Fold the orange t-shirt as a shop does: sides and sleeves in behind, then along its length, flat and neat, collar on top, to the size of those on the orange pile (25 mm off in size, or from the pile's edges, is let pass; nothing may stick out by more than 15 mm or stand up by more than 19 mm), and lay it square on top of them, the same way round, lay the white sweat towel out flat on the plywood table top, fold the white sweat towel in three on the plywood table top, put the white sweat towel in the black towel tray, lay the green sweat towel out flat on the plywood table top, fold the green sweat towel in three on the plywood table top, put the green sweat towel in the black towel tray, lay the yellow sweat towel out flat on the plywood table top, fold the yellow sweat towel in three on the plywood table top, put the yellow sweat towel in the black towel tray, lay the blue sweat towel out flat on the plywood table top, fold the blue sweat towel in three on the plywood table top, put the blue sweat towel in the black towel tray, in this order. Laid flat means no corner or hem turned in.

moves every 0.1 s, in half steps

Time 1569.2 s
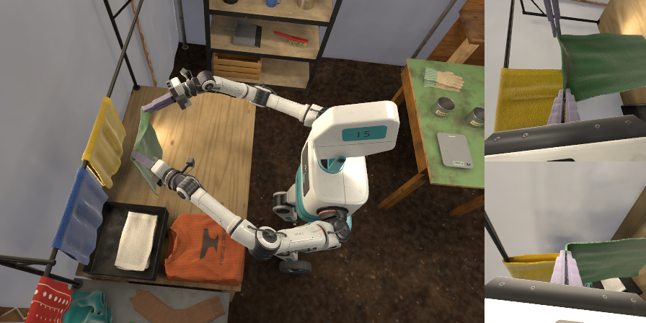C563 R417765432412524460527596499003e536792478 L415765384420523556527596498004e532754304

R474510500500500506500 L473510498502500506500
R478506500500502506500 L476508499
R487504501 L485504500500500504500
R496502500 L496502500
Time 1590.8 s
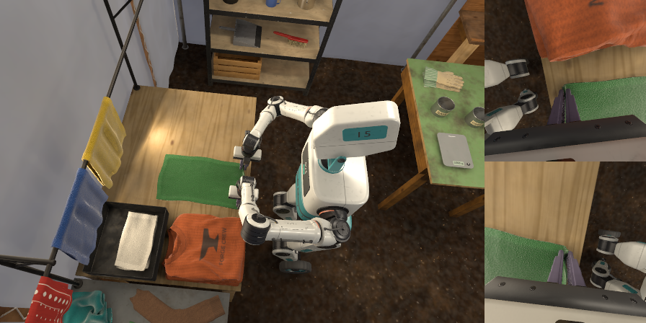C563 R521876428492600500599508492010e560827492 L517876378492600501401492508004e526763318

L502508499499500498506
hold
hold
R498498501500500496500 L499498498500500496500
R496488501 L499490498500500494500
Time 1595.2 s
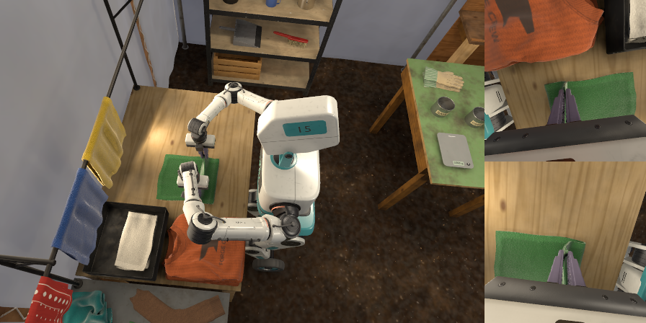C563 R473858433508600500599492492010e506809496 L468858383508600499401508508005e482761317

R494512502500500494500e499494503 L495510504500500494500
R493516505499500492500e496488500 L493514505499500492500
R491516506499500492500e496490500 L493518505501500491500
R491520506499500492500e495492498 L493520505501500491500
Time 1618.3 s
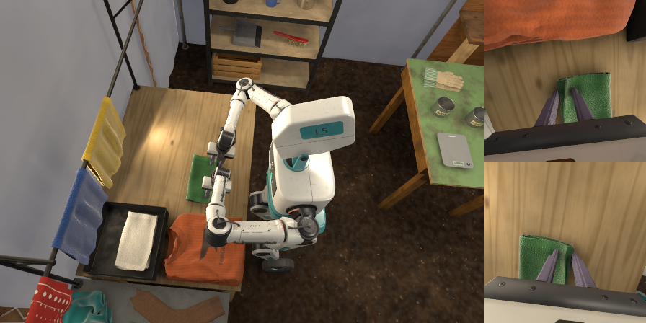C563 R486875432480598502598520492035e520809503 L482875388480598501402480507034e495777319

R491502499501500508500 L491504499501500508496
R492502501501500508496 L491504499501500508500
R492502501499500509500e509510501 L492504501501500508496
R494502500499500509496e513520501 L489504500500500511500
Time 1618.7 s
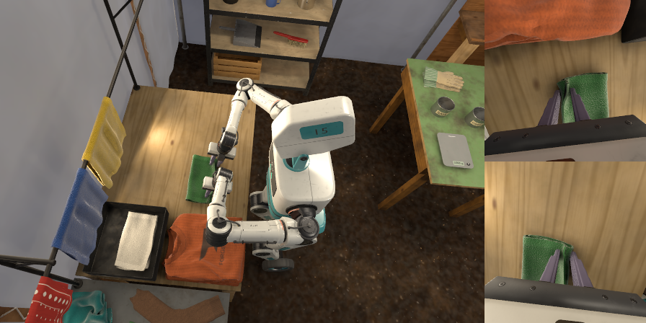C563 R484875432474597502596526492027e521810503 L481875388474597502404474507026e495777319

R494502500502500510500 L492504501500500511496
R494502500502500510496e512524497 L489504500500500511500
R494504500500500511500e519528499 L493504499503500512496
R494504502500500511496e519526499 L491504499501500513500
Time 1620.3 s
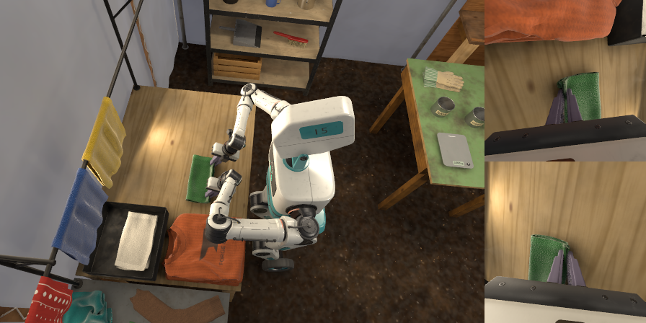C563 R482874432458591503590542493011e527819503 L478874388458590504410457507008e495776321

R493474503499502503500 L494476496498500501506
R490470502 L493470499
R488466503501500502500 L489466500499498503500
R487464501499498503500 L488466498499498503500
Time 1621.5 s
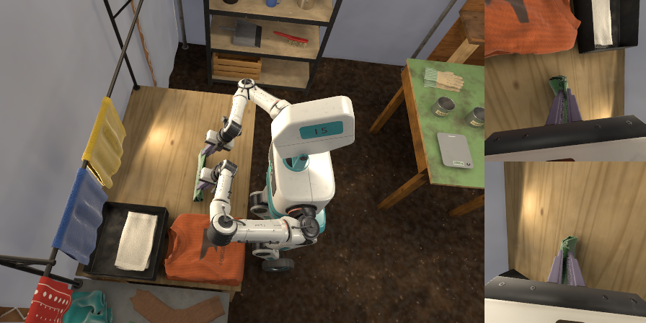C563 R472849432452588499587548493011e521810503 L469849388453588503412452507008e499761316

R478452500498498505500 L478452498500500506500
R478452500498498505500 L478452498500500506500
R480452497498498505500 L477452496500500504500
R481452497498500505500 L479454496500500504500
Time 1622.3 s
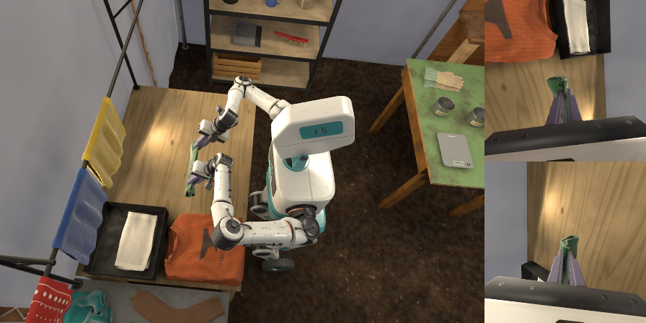C563 R464828430446584494584554493011e515804500 L461829386447585504415447507008e503752311

R482460488498498505500e481480486 L481458484
R484462487e480480487 L484462483498500505500
R484464487500500504500e481482484 L485464484
R486466486500500504500 L485466484500500504500
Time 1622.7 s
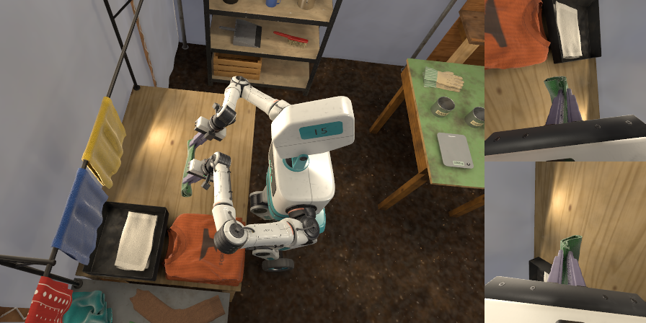C563 R460820427444582493583556493011e511800497 L457820383444583504417444507008e506749307

R486468486498500505500 L487468484
R488472487 L490472485499500503500
R489474489499498503500 L488474487499498503500
R492478490499498503500 L488478487500498504500
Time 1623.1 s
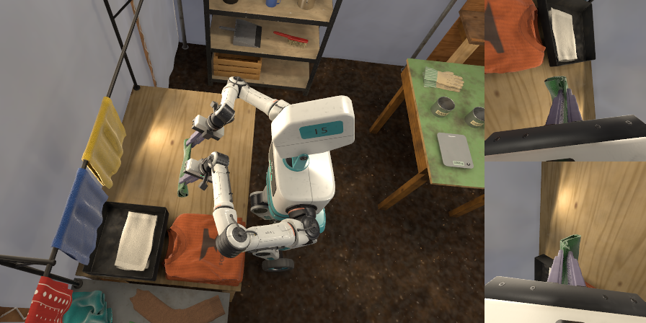C563 R458813424442581491582557493011e507797494 L454814380443582504418443506008e507747304

R495486493 L494486491
L499496496
hold
R499500503
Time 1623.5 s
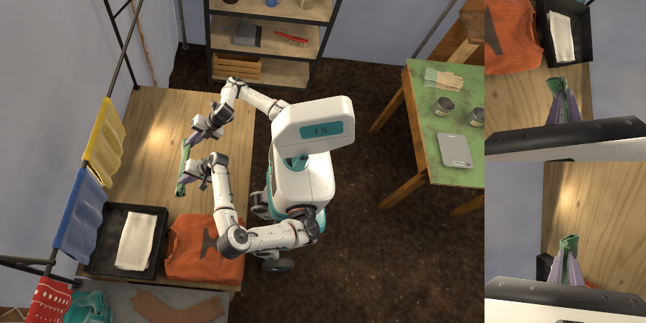C563 R457812423442581491581558493011e506796493 L454812379442581504419442506008e508747303

hold
hold
hold
hold
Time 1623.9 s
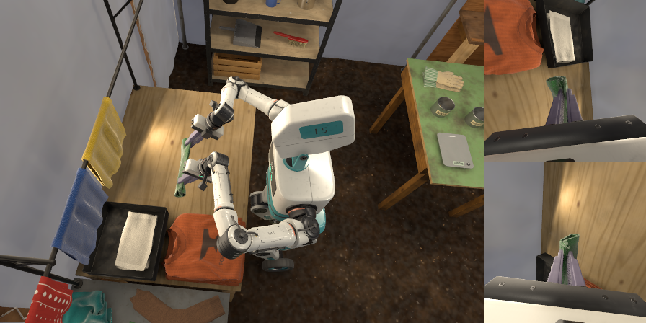C563 R457811423442581491581558493011e506796493 L454812379442581504419442506008e508747303

hold
hold
R501502502
hold
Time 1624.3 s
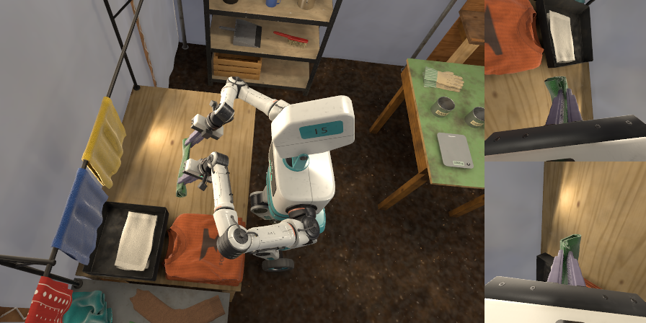C563 R457811423442581491581558493011e506796493 L454812379442581504419442506008e508747303

hold
hold
hold
hold
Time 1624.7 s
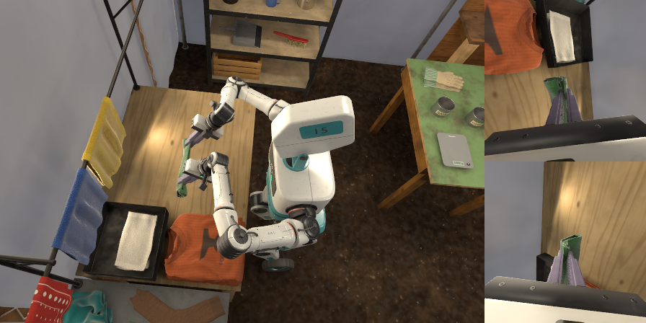C563 R457811423442581491581558493011e506796493 L454812379442581504419442506008e508747303

hold
hold
hold
hold
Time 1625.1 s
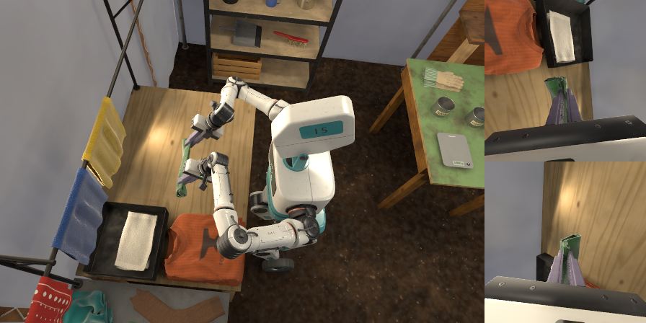C563 R457811423442581491581558493011e506796493 L454812379442581504419442506008e508747303

hold
R497500488 L498500486
R497500475 L498498473
R495498467499500503500 L495498465
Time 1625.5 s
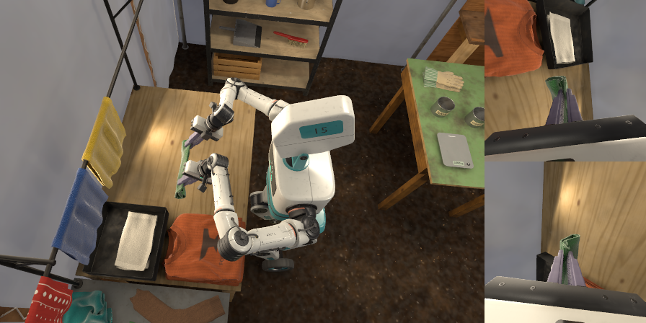C563 R457811421442581490581558493011e504796491 L454812376442581504419442506008e509747301

R495496465 L494498464
R494498464 L494498464
R493498462499498503500 L492498460499500503500e517500467
R492498460 L492498458
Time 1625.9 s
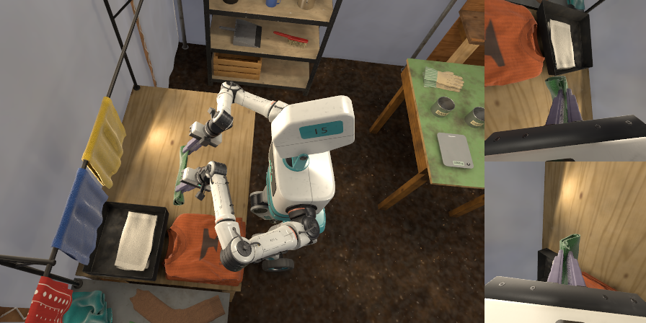C563 R456811413441580489581559493011e500796484 L452811368442581504419442506008e512748293

R490498459 L490496459
R487498458 L487496458
R486500456498498501500 L486498456
R486498454 L486498454
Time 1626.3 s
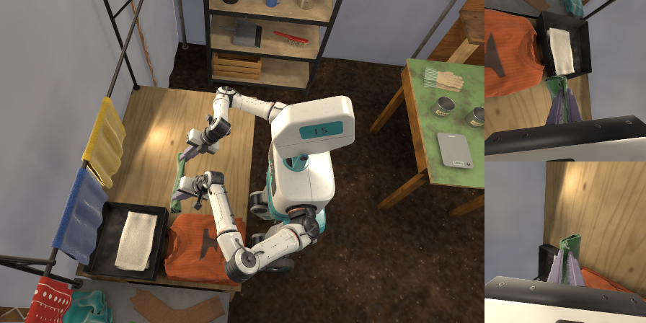C563 R453810403441580488581559494011e496795476 L450810359441581504419441506008e515750286

R484498455497498503500 L484498455499500503500
R481498454 L483498453
R479500454 L481498454e520508470
R479500453499498503500 L479498453501500502500e521508472
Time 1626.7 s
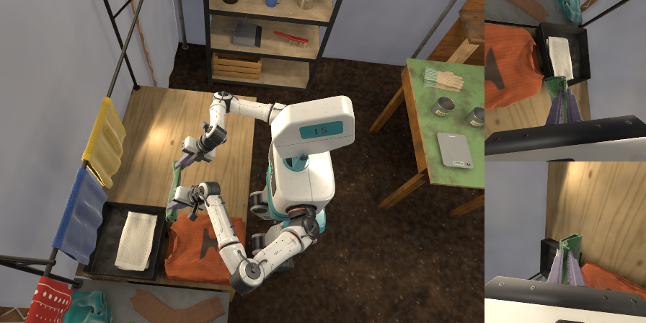C563 R450810395440579487580560494011e493794467 L447810351441580504420441507008e519753279

R479500453497498503500 L479498453
R477498453 L477498453499498503500
R474500452497498503500 L475500454499498503500
R472500453 L472500453
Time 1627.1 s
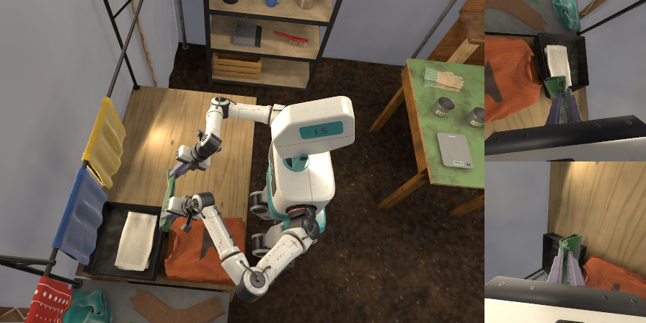C563 R444809383439578485579561494011e491793459 L441810339440580504420440506008e522756273

R472500453499498503500 L472500453
R471500454497498503500 L473498455501500502500
R471502456497498503500 L474500457500500504500
R469502456497498503500 L471500456
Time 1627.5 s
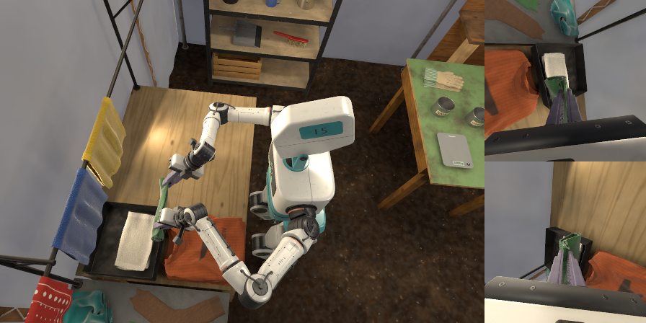C563 R438810373439577483579561494011e490792451 L435810329439579505421439506008e525759269

R469502454498498505500 L467502455e509506490
R464504454496498506500 L464504454501500504500
R460508454496496506500 L462506453500500504500
R456512455 L458512454500500504500
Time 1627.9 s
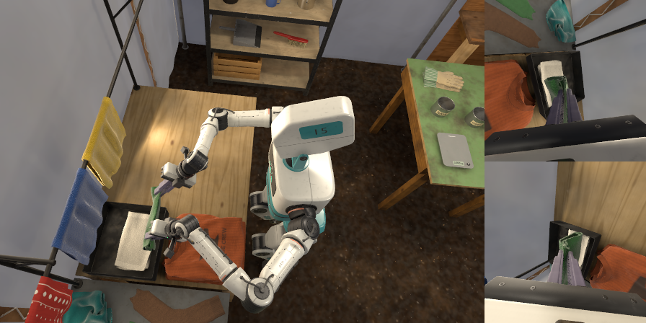C563 R431810363437575480577563494011e489791443 L428811320438578505422438506008e526762267

R453514459498498505500 L455514458500498504500
R453514463496498506500 L453514463500498504500
R450516468495496504500 L452512467500500504500
R450516477495496504500 L452512476500500504500
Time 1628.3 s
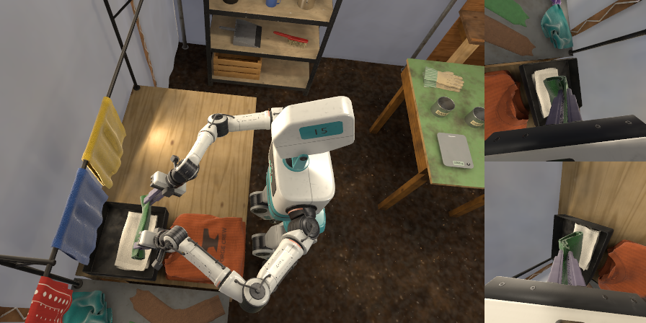C563 R421813355436574477576564494011e490791436 L418814311436577505423436506008e524765267

R451514485498498505500 L453512485500500504500e479502517
R450512494499498507500 L451512492498498505500
R449512497497498508500 L450508494499498507500
R448512499497496508500 L449510497500500506500
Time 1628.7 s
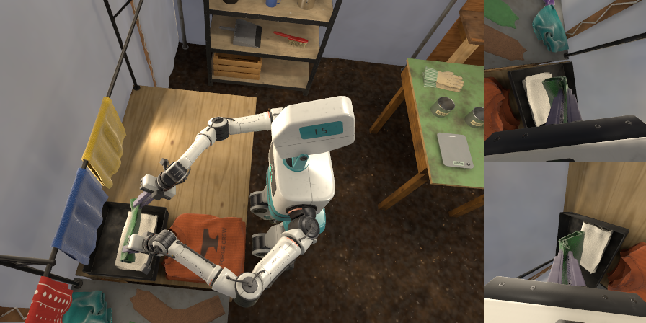C563 R410816353434571475574567494011e490791432 L407816309434575505425434506008e519766272

R446512500497496508500 L449510497500500506500
R449512501 L450510499500500506500
R451512502499498507500 L452510498500498506500
R456512503499498507500 L456512498500498506500
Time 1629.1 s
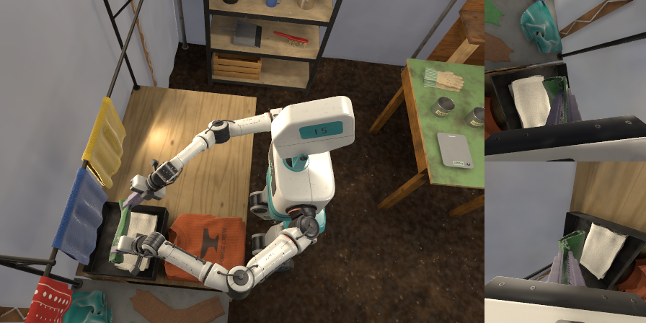C563 R399818352432568472572570495011e491791428 L396819309431572506428431506008e513770277

R458516504499498507500 L461514501499500507500
R463518504 L466516501499500507500
R467522505498500505500 L468520500
R469524504499500507500 L471522499500498504500
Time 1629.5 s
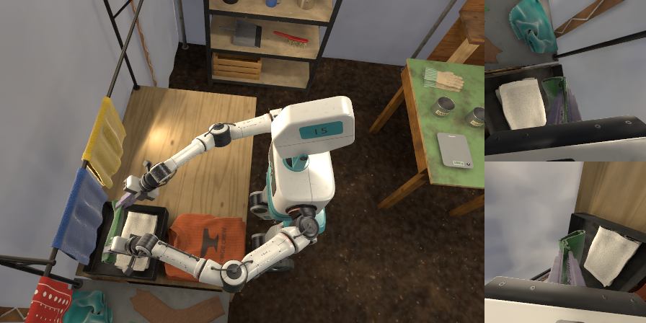C563 R392822353430565470570572495011e492791424 L389823309429570505430429506008e508774282

R470528506 L472524500
R474526506500500504500 L477526501500500504500
R476526505500500504500 L479524502e490510517
R479526506500500504500 L481524501500500504500
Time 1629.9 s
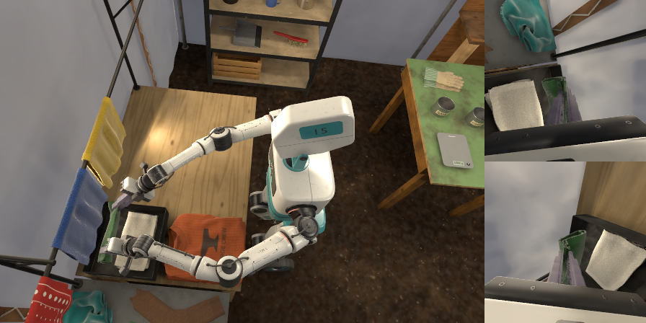C563 R386828353429563470568573495011e494792419 L383828310427568506432427506008e505777286

R481522506500500504500 L483520500500498504500
R489514504 L489514500
R494506502501500502500
hold
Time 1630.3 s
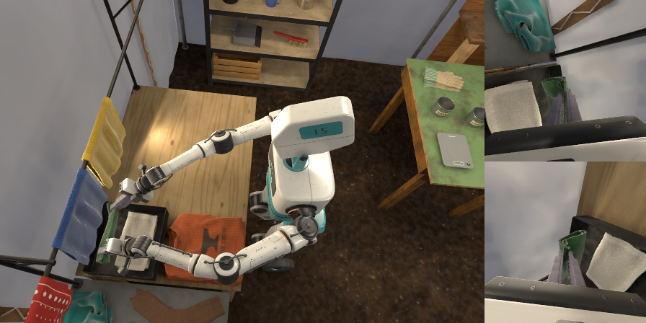C563 R384831354428562470567574495011e495792417 L381831310426567505433426505008e503779289

R499500503
hold
hold
hold
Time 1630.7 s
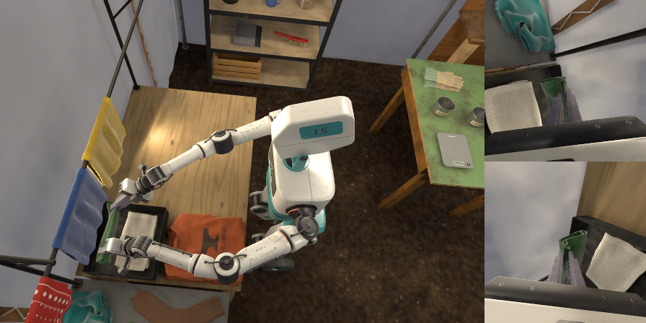C563 R384831354428562470567574495011e495792417 L381831310426567505433426505008e503779289

R503508501502500499500 L506508498499500498500
R505518502501502497500 L509516496
R509524501500502496500 L511520496500500496500
R511524500500502496500 L512522497500500494500
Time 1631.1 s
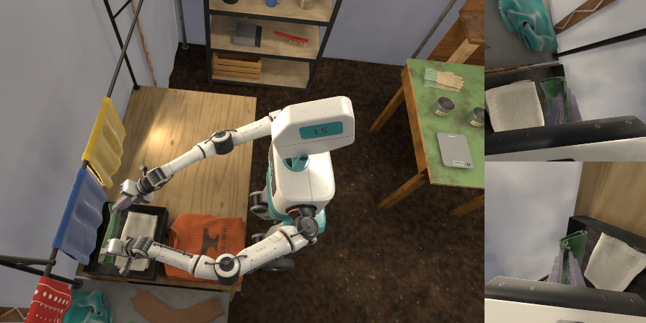C563 R385834354429564470568573495011e495793417 L382834310427568506432427506008e504780288

R513526501501502493500 L514524497500498494500
R516530502501502493500 L516526498500498494500
R517530500501500493500 L520528496500500494500
R517530500501500493500 L520530496499500492500
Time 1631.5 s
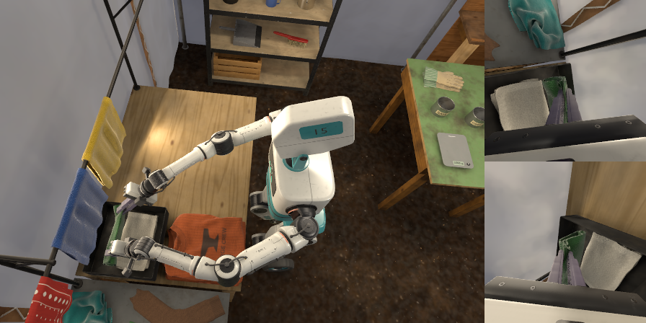C563 R389839353432568471572570495011e495795417 L386839310431572505428431505008e504781287

R522532500501502491500 L523530497499500492500
R522532502501502491500 L523530497498500490500
R524532501502502488500 L525532498499500487500
R528532500502502488500 L527532498499500487500
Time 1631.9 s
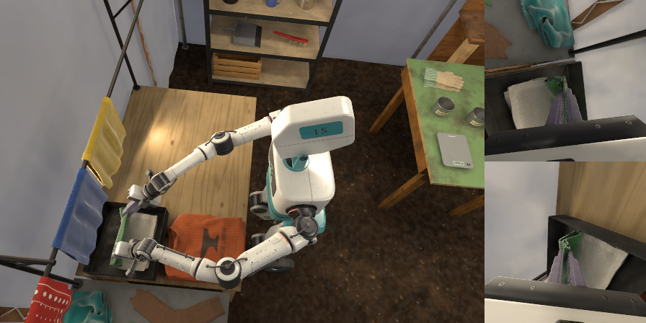C563 R393846353437573473576564494011e495798418 L390846310436577505423436506008e505783286

R529530497501502487500 L530532494499498487500
R530530499501500487500 L531530496499498487500
R532530498501500487500 L532530498499500487500e501494497
R530532501501502487500 L532532498499500487500e501494497
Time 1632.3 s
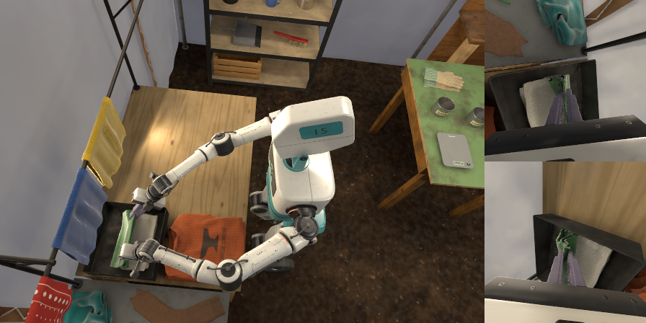C563 R400853353444578474582557494011e495801419 L397853309443582505418443506008e506783284

R530530499499502487500 L530528499499500487500e499502498
R530528499500500489500 L529530497497500488500
R528530500502500488500 L527530498497500488500
R525526498501502487500 L525526498499500487500
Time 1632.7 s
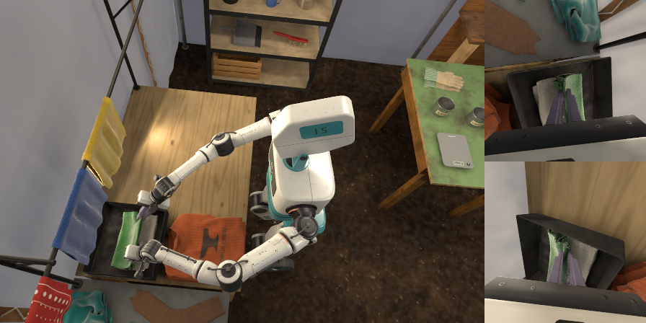C563 R406859352450583475586550494011e496803420 L403859309450587504414450507008e506784283

R525524498501502487500 L525524497499500487500
R523524499500500489500 L523524497500500489500
R522522500500500489500 L521522498498500490500
R520520501501500491500 L521520498498500490500
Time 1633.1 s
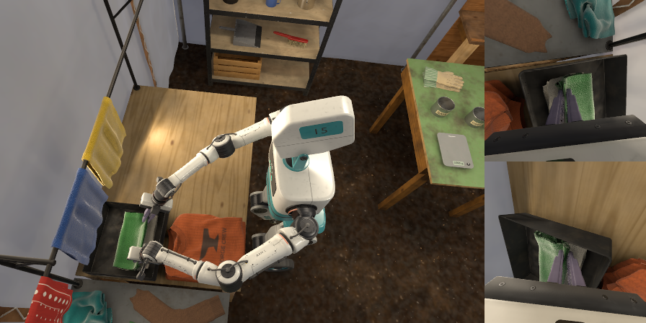C563 R411865352457587475590542493011e496804419 L408864308457590504410457507008e506785283

R519518499501500491500 L519518499498500490500
R515516500501500491500 L514516498499498492500
R509508501 L508510499
L504504499
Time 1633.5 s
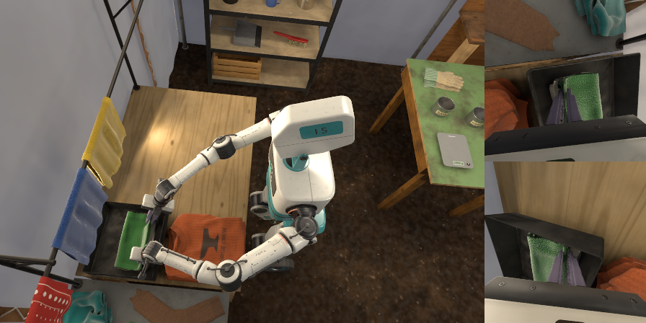C563 R414868352462589475592538493011e497805418 L411867308462593503408462507008e506786284

hold
R500500500
R502500499 L502500499
R508496499499500498500 L508498499501500497500
R516494498500502496522 L513496499500500496524
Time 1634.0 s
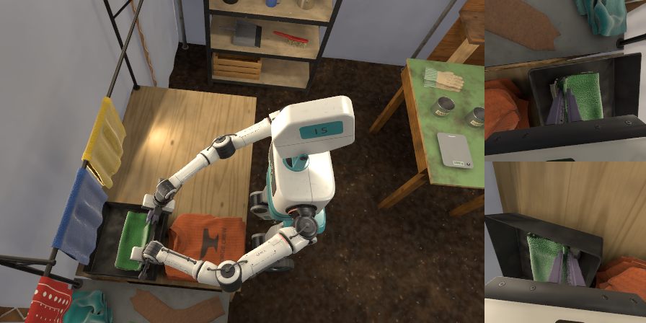C563 R415867352462589475592538493011e497805419 L412867308463593503408463507008e506786283

R514492497 L510492498
R506492498499500498500 L506492498499500498500
hold
R500498500 L499498503
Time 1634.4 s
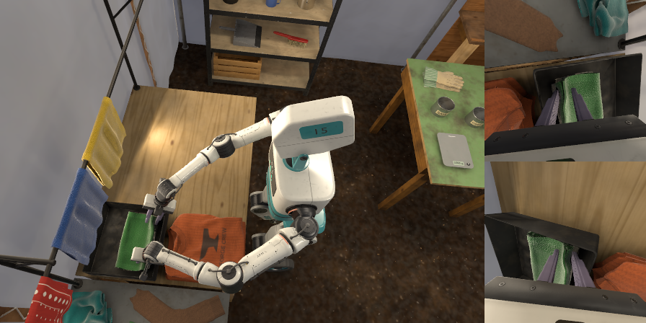C563 R417866351463590475593536492033e496805420 L414866307464593503407464507032e507785282

hold
hold
hold
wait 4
R504490499501500497500 L503492501499500496500
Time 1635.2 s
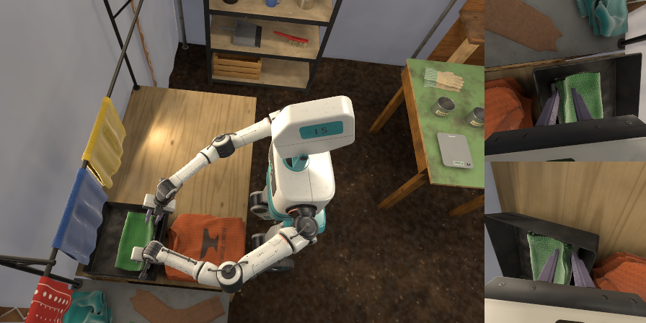C563 R417866351464590475593536493033e496805420 L414866308465593503407465507032e507785283

R508480499500500496500 L509482501500500494500
R511474500500500494500 L512474502500500494500
R512476502500500494503 L513474501500500496503
R511472500 L512472502
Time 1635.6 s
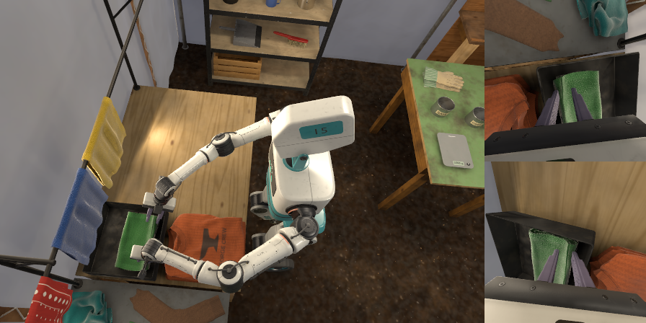C563 R419861351467591475595532493034e495803420 L416860308468595503406468507032e507783283

R510468503499500498505 L511470500499500498505
R510464503498498501500 L509464501e507474495
R510462503 L506460500501500502500
R509462505499500503500 L509460501
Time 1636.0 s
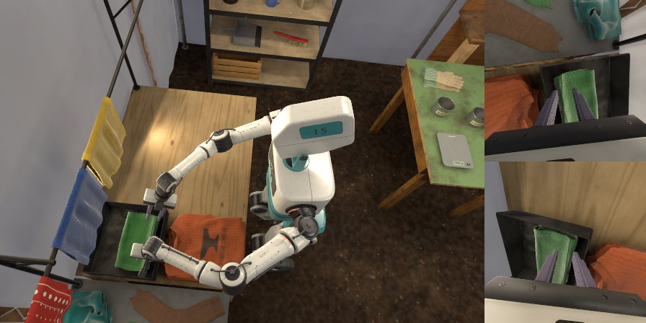C563 R421852352467591474594532493038e494802424 L418853308468595503406468507037e509778280

R510460503499500503504 L509460501501500502504
R511460506500500504500 L510460503500502504500
R511458506500500506500 L512460502503502507500
R512458508499500509500 L514458503504502509500
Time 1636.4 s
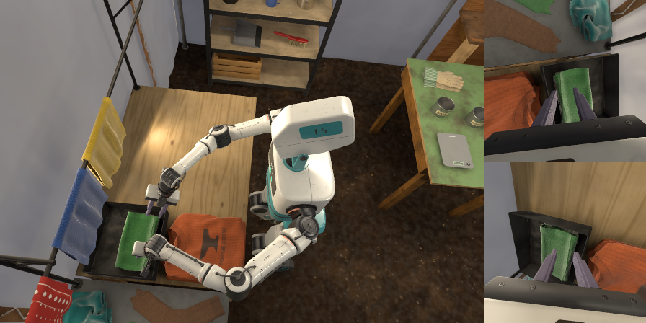C563 R423843353463589474593537493042e492801429 L420844309464593504407463507041e512774276

R515460509499498509503 L514460503504502509504
R517464510499498509500 L515462505506502509500
R515464511500500511500 L516462507506502509500e525484477
R515464511502500510500 L516464508504502509500e524484479
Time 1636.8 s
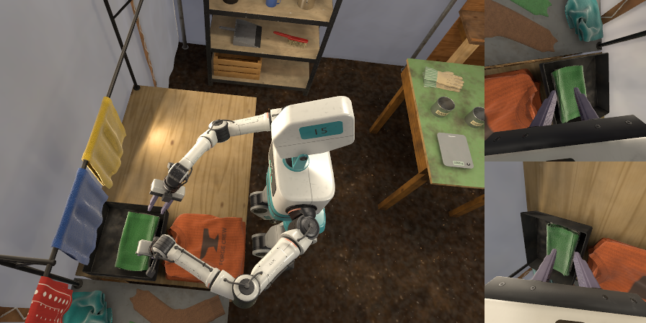C563 R427835355456586473590544493045e491801436 L423835310457590508410457508045e518771271

R515466511501500508503 L515466509504502509503e524490479
R515468511499500507500 L516470507505502507500e523492482
R515472511500500506500 L514470507505500507500
R515474511500500506500 L515472509503500507500
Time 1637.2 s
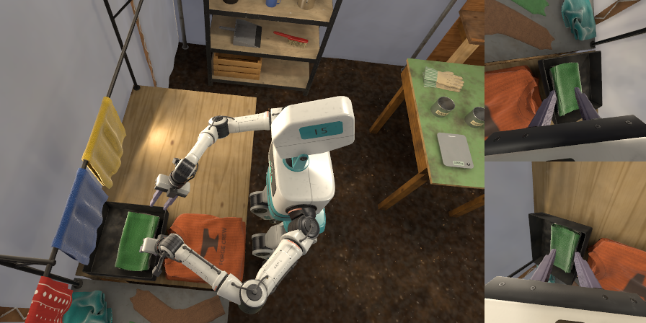C563 R430828358451583473587549493048e491800440 L427828312452587510413451507048e523769267

R515474511500500506500 L514474507503502507500
R513478510500500506500 L513480506504502505500
R510482509500500504503 L509482505503502503503
R507490506 L506490504
